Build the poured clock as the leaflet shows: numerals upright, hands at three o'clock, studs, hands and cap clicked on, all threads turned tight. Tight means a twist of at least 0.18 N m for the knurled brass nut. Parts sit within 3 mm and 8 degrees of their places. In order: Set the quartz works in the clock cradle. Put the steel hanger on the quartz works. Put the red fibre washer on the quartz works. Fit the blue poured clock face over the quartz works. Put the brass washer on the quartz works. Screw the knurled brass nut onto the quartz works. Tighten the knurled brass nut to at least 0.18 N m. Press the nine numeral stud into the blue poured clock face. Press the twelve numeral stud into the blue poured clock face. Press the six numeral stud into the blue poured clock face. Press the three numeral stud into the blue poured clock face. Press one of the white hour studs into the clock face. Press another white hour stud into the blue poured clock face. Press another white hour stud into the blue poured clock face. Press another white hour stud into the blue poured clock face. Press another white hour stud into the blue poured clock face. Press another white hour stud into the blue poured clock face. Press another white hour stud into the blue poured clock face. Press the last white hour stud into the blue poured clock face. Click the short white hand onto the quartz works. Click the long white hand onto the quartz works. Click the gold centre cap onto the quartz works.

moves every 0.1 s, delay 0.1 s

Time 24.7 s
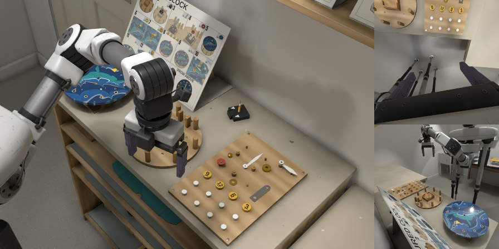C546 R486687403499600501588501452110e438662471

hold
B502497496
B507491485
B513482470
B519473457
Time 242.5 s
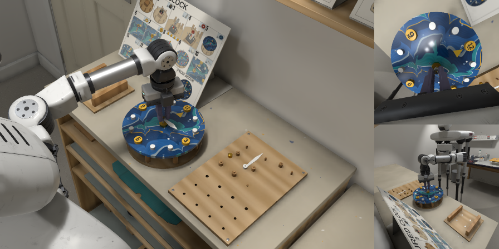C546 R485736485499600499593501537012e411688436

R500505500
R500506500
R500506500
R500506500
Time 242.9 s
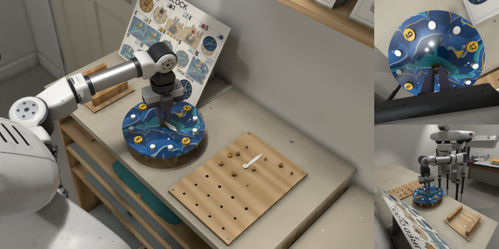C546 R485738485499600499593501537012e411689436

R500505500
R500500500
hold
hold
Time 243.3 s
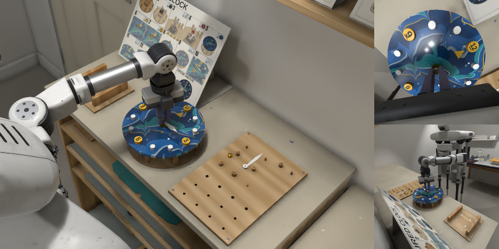C546 R485738485499600499593501537012e411689436

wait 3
R500504500
R500507500
R500509500
R500511500
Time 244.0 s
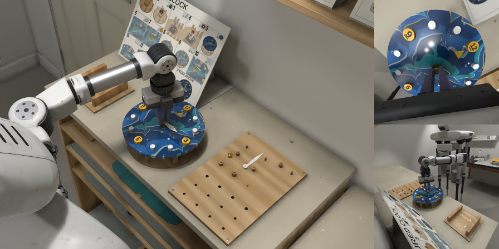C546 R485738485500600500593500537012e411689436

hold
hold
R500504500
R500499500
R500498500
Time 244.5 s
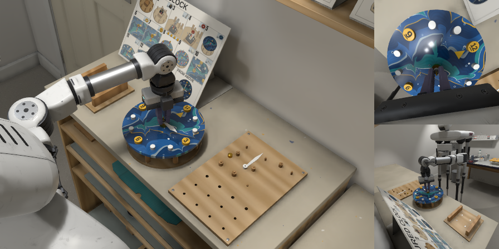C546 R485738485499600499593501537012e411689436

hold
hold
R500498499500500501512
hold
R500498500500500500500
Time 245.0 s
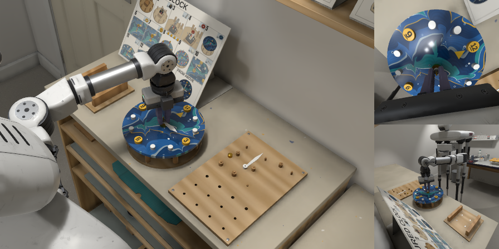C546 R485738485499600499593501538012e411689436

hold
hold
hold
R500495500
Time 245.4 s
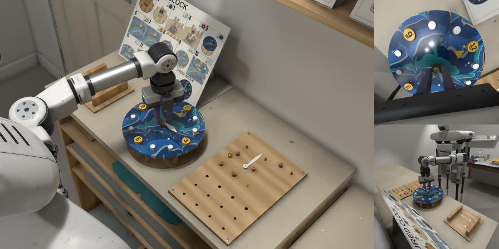C546 R485738485499600499593501538024e411689436

R500486500
R506477497500498500500
R515471493500493500500
R529478487500488500500
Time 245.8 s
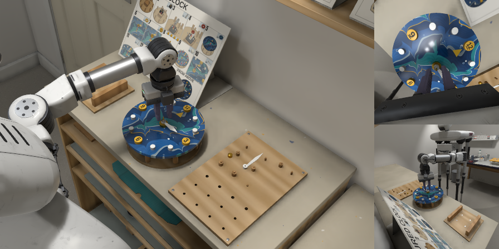C546 R487731484499600499592501540024e414684436

R543495480500486500500
R551510475500485500500
R553515474500484500500
R553516474500484499500
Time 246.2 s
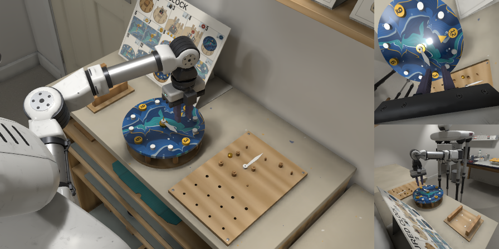C546 R505729475499600499581501558024e427682439

R553517474500484499500
R552518475500484500500
R553518475500484500500
R550520476501484499500
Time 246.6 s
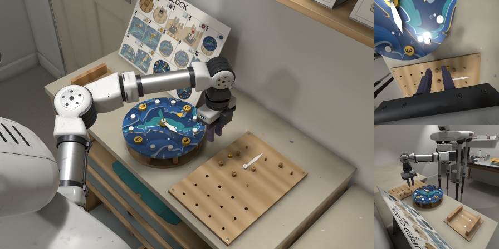C546 R528737464499600499565501576024e444684441

R545523478501484499500
R534523483500485499500
R519520491500487500500
R507513497500491500500
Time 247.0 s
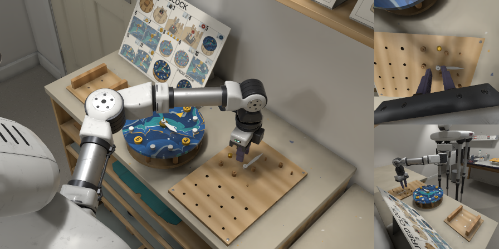C546 R545746456499600500546501589024e457687441

R502505499500495499500
R500501500
hold
hold
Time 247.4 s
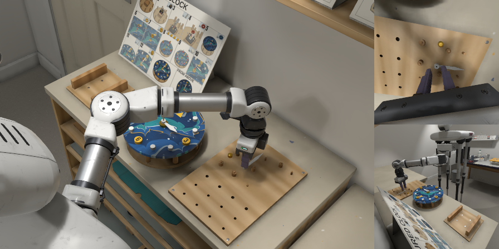C546 R546748456500600500540500592024e457688441

hold
R500508500
R500515500
R500516500
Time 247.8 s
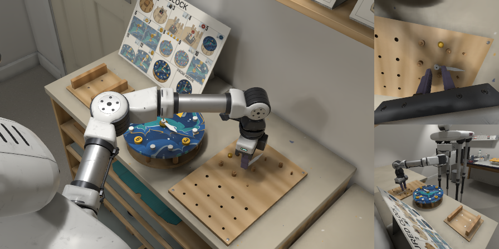C546 R546752456500600500540500592024e457689442

R500510500500500500476
R500505500
hold
hold
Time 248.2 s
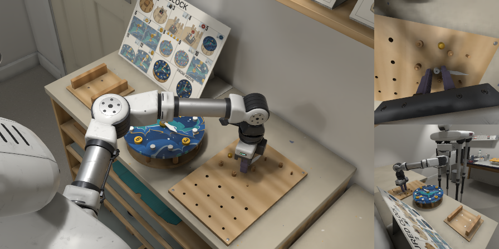C546 R546755456500600500540500592016e457691442

hold
hold
R500498500
R500490500
R497481502
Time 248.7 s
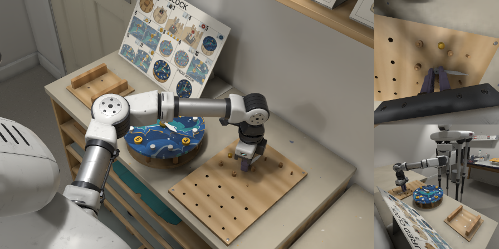C546 R546754456500600500540500592012e457690442

R484473508
R468469516
R456468521
R449471524
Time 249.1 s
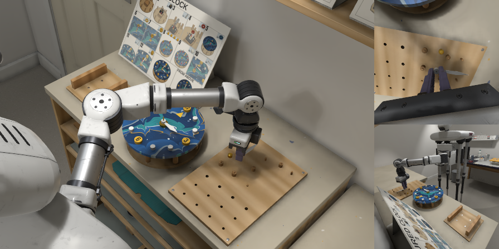C546 R537742460500600500540500592012e446684441

R445477526
R443483528499500501500
R441488528
R441491528
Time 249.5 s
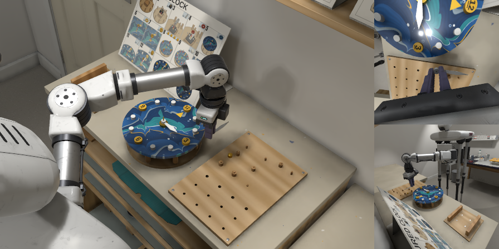C546 R513733472500600499540501592012e427681438

R443494527
R448497525
R461499519
R475500512
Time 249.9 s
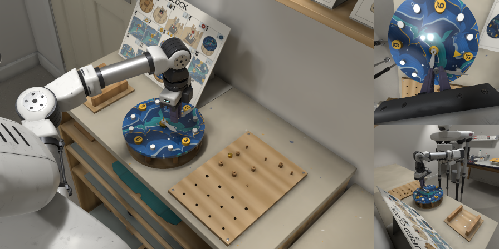C546 R490731483500600499540501592012e414681435

R488500506
hold
hold
hold
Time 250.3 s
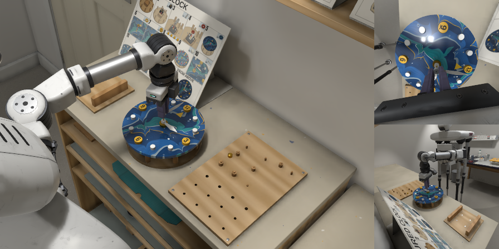C546 R485731485499600499540501592012e412681434

R500501500
R501503500501499500500
R501504500
R501505500500499500500
R500506500
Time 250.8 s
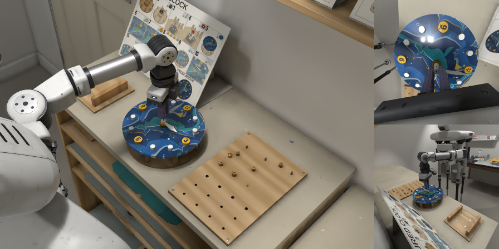C546 R486732485499600500539500592012e412682434

R500506500
R500506500
R500500500
hold
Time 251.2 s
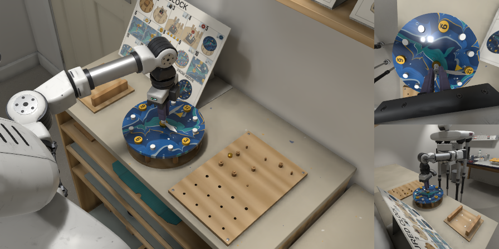C546 R486733485500600500539500592012e412682434

hold
hold
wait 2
R499501500
R499502501
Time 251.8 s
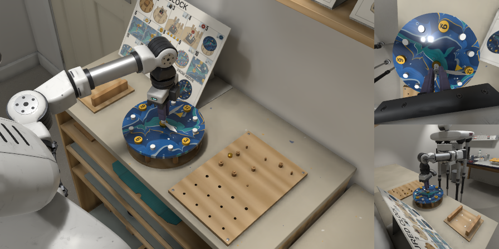C546 R486733485499600500539501592012e412682434

R499502501
R499501500
hold
R499500499
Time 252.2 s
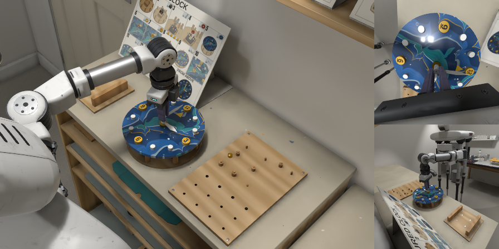C546 R485734485500600500539501592012e412683434

R500500499
hold
R501500500
hold
R501500501
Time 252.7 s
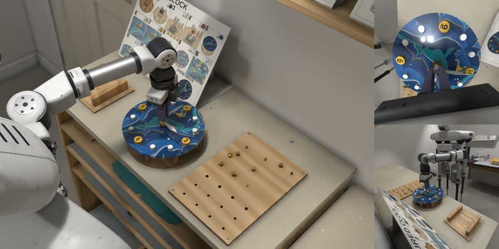C546 R485734485499600500539501592012e412683434

hold
hold
R500500500
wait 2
R500501500
R500503500
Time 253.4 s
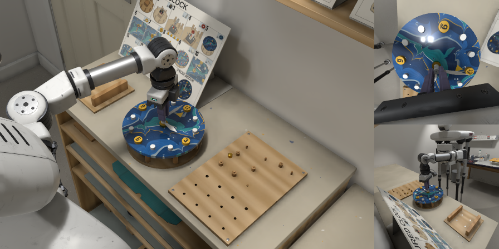C546 R485734485499600499539501592012e412683434

R500506500
R500506500
R499506500
R499506500
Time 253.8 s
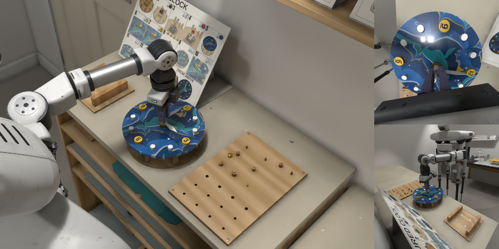C546 R485736485499600499539501592012e412684435

R500500500
hold
hold
hold
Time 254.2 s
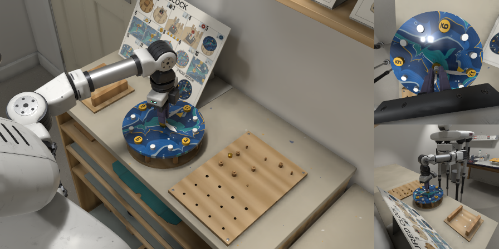C546 R485736485499600499539501592012e412684435

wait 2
R500501500
R500504500
R500507500
R500509500
R500511500
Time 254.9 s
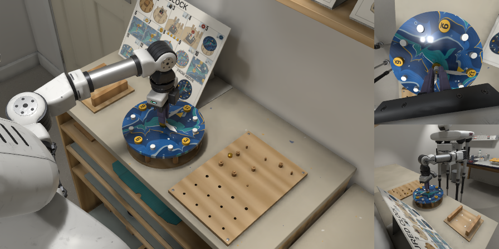C546 R485736485500600500539500592012e411684435

hold
hold
R500504500
R500499500
R500497500
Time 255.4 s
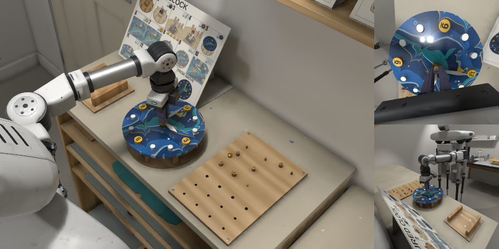C546 R485736485499600500539500592012e411684435

hold
hold
hold
R500500500
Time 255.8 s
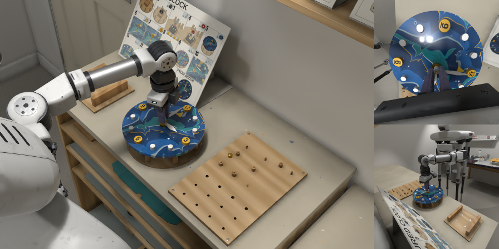C546 R485736485499600499539501592012e412684435

hold
hold
hold
R500500500
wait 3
R500500500500500500512
hold
hold
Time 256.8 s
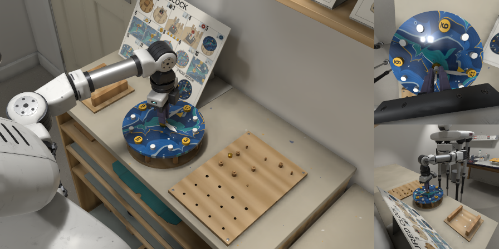C546 R485736485499600500539500592012e411684435

hold
hold
R500493500
R500483500
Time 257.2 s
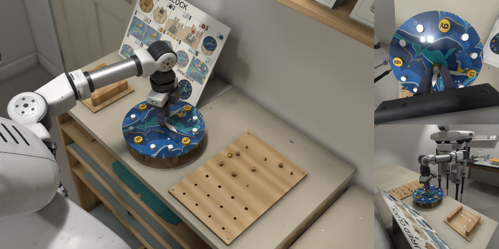C546 R485734485500600500539500592024e412683434

R513482495500499500500
R533491488500498500500
R550502482500496500500
R558510479500495500500
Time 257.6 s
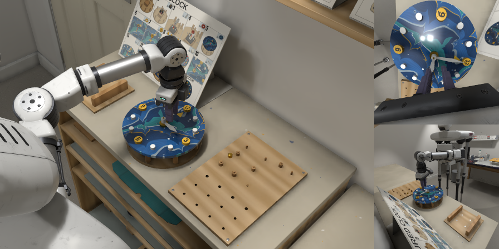C546 R501732479499600500535500594024e420681437

R560516478500495500500
R559521478500495500500
R557525479500495499500
R553528480500495499500
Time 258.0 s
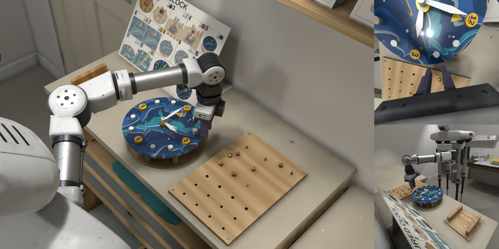C546 R523740471499600500529501596024e438684441

R541526485500495499500
R525520491501495500500
R511512496
R504505498500499499500
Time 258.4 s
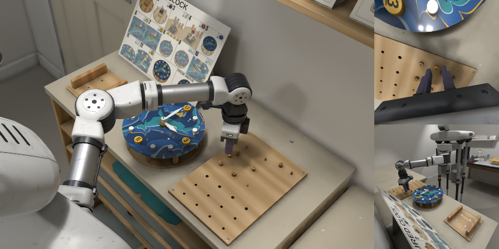C546 R535748467499600500522500597024e449688442

hold
hold
R500501500
R500508500
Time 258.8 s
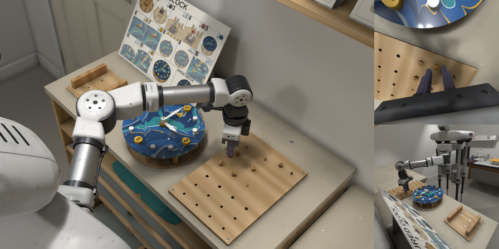C546 R535749467500600500522500598024e449688442

R500514500499500501500
R500514500
R500510500500500500476
R500505499
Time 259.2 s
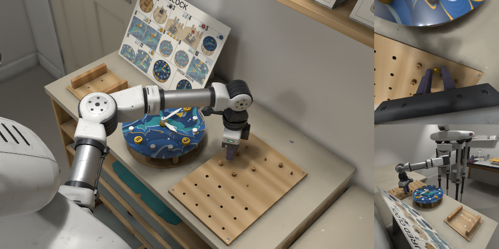C546 R535754467499600499522501598024e449691443

hold
hold
hold
hold
